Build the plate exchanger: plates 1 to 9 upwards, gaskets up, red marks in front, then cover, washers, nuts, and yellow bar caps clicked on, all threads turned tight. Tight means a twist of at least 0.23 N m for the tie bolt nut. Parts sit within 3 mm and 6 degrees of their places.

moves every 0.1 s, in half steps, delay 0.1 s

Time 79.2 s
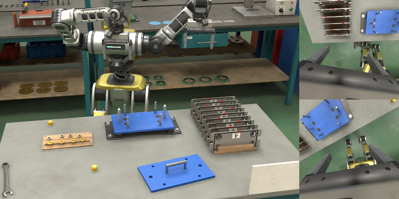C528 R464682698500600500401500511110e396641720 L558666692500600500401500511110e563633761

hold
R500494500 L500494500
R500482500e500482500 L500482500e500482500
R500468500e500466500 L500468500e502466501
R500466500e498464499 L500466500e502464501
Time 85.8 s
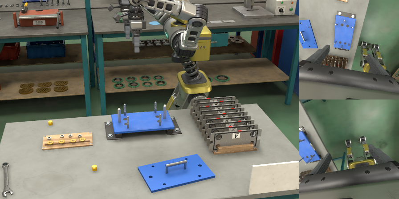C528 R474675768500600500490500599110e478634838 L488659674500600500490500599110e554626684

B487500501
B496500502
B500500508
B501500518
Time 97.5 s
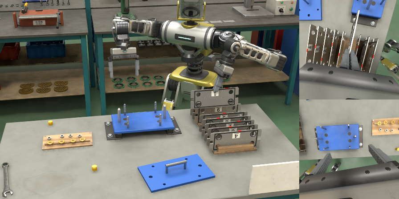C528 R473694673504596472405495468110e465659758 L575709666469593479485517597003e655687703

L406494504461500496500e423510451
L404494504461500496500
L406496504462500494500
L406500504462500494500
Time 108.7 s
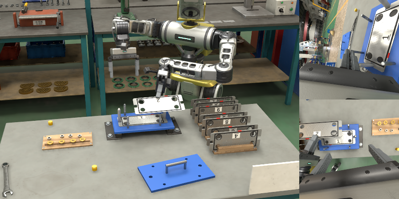C528 R473694673504596472405495468110e465659758 L508719665480537409494592539003e587696688

L431518530472500495500
L451512520480500497500
L471510511488502498500
L486504504
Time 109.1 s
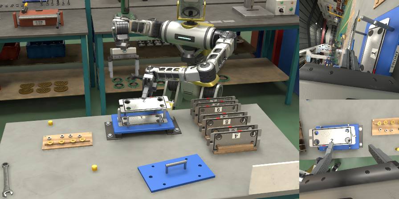C528 R473694673504596472405495469110e465659758 L493723671481517403497598518003e568699697

L495500503498500499500
hold
hold
L501504498498500499500
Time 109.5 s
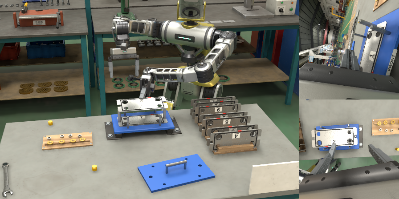C528 R473694673504596472405495468110e465659758 L492723672481516403497598517003e567700698

L501510498
L501518498498500499500
L500524500
L500530500
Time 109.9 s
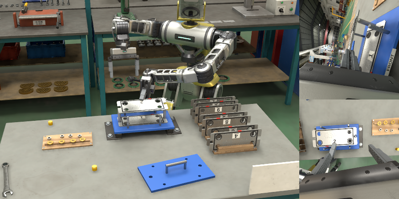C528 R473694673504596472405495468110e465659758 L492726671481516403498599516003e567701698

L500534500
L502542501
L501544498
L501542498
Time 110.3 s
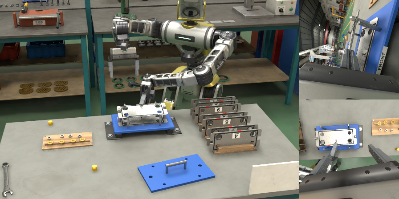C528 R473694673504596472405495469110e465659758 L492733671481515403498599516003e567705700

L501536498e495512509
L501524498
L501512498500500500510
L501506498500500500506
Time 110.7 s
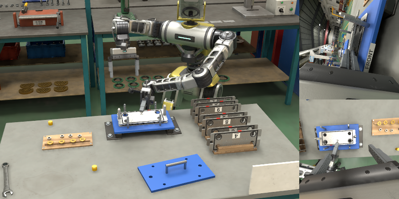C528 R473694673504596472405495469110e465659758 L492740671481515403498599516003e566708702

L500502500
hold
hold
L499500504
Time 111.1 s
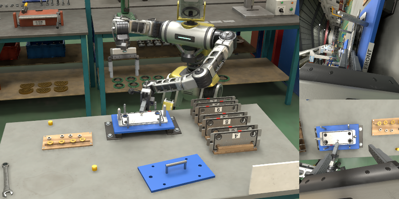C528 R473694673504596472405495468110e465659758 L492741671481515403498599516009e566708702

L499498508
L499498515
L497496520
L498484525
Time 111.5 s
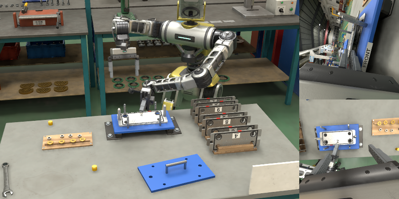C528 R473694673504596472405495468110e465659758 L492741673481515403498599516009e566709702

L502466526500500500515
L508444522
L514428515
L526426511506500502500e518460472
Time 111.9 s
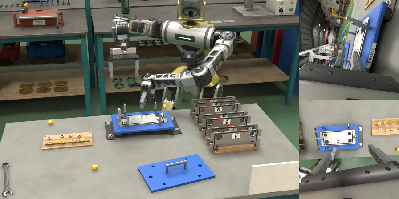C528 R473694673504596472405495468110e465659758 L493730678481516403498599516024e566705700

L540438507514500503500
L554458501522500503500
L568476497528498505500
L577490496532498504500
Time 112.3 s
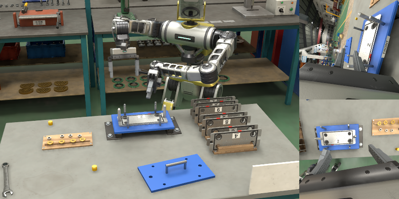C528 R473694673504596472405495468110e465659758 L502721679480527406496596528024e573700695

L582498496534500505500
L582500496536500506500
L582500496536498506500e589502481
L581500497536498506500e591498486
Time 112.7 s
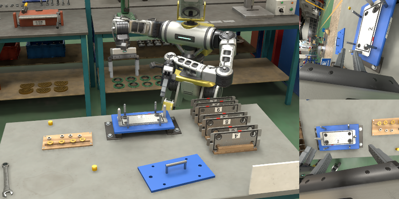C528 R473694673504596472405495468110e465659758 L519720679479549416492585552024e590701689

L581498497536500506500
L581500497536500506500
L582500500537498504500
L581504504537498504500
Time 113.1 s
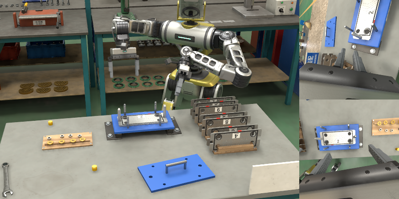C528 R473694673504596472405495468110e465659758 L537719678476569431489568572024e611700687

L580506506536500506500
L579512509536500506500
L580514514536500506500
L580514514536500506500
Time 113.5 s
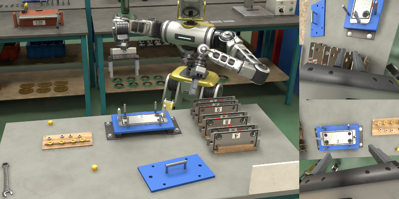C528 R473694673504596472405495468110e465659758 L554721680473583452486546588024e633699692

L580514514537500504500
L579514516539500504500
L577514515536500506500
L569510515532500506500
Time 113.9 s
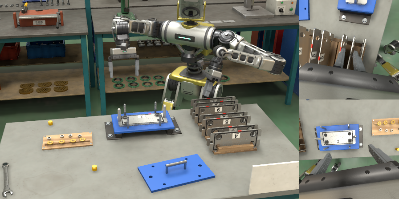C528 R473694673504596472405495468110e465659758 L571724683469592476485520597024e655692703

L559508511528500505500
L544506508520500503500
L528504505515500501500
hold
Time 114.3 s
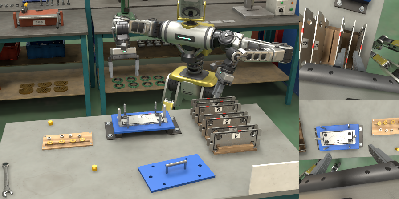C528 R473694673504596472405495468110e465659758 L582725685466594492484503599024e667682716

L504502501
hold
hold
L500510500
L500522500
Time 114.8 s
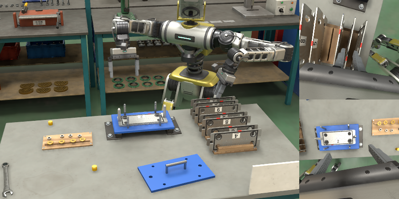C528 R473694673504596472405495468110e465659758 L583726686466594494485500599024e668681717

L500534500
L500540500
L500536500
L500526500
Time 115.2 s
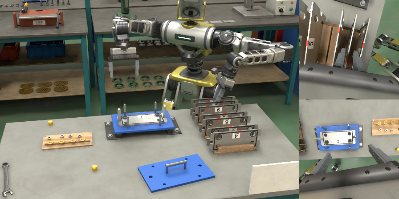C528 R473694673504596472405495468110e465659758 L583732686467594494485500599024e668681717

L500514500
hold
hold
L500500500500500500476
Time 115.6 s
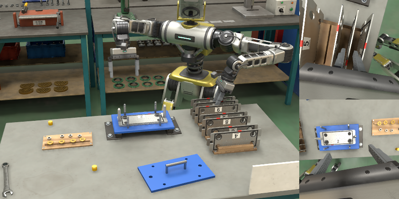C528 R473694673504596472405495468110e465659758 L583736686467594494485500599024e668681717

hold
hold
hold
L500498500
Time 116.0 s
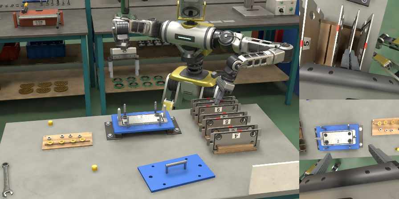C528 R473694673504596472405495468110e465659758 L583736686467594494484501599003e668681717

L500494500
L500486500
L500468500
L500450500
L500428500
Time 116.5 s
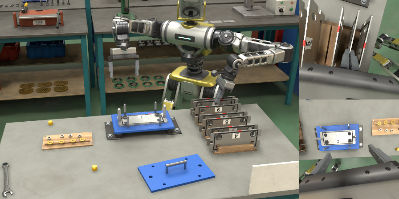C528 R473694673504596472405495468110e465659758 L583733686467594494485500599003e668681717

L496414499
L486416497494500500500
L472430495487500500500
L454452491480500497500e451526444
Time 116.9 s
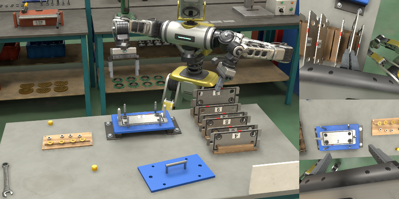C528 R473694673504596472405495468110e465659758 L582716686467594493484502599003e666682714

L437472487474500496500
L424486487468500496500
L418492485464500494500
L417494485461500496500
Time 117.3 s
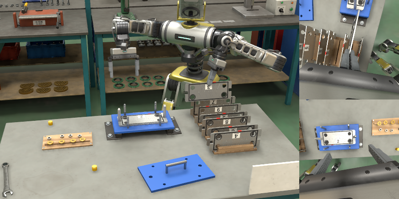C528 R473694673504596472405495469110e465659758 L568709683470591472485524596003e647690697

L415494484463500496500
L416494487463500496500e402490459
L416496487464500494500e408472465
L417502485462500494500e415472472
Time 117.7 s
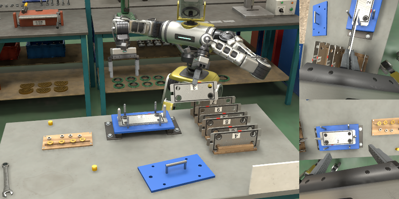C528 R473694673504596472405495468110e465659758 L550708680474582448486550586003e625689687

L417510485462502494500e407488482
L418518487463502496500e408502491
L417524489463500496500
L418526487464500494500
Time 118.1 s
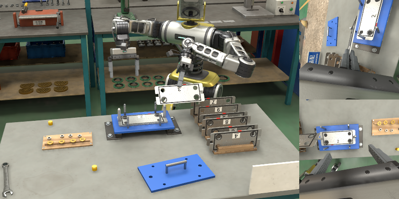C528 R473694673504596472405495469110e465659758 L534710677477568430489569571003e610688685

L418528487462500494500
L418528487462500494500
L417528489464500494500
L415528489464502494500
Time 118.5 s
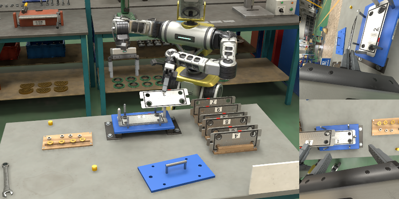C528 R473694673504596472405495468110e465659758 L514716674480544413492588546003e586691688

L417528489464502494500
L427526491468500494500e425514536
L437522492472500495500e435512535
L456516494480500497500e457516528
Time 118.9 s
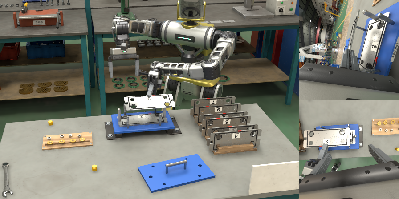C528 R473694673504596472405495468110e465659758 L499721672481524405496597525003e573693693

L472512495488500498500e475518519
L489508496e489510509
Le499506502
hold
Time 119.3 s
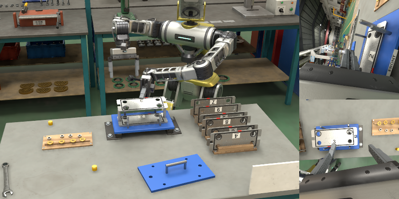C528 R473695673504596473405495469110e465659758 L492723671481514403497599515003e566696698

hold
L501504498498500499500
L501510498
L502518501
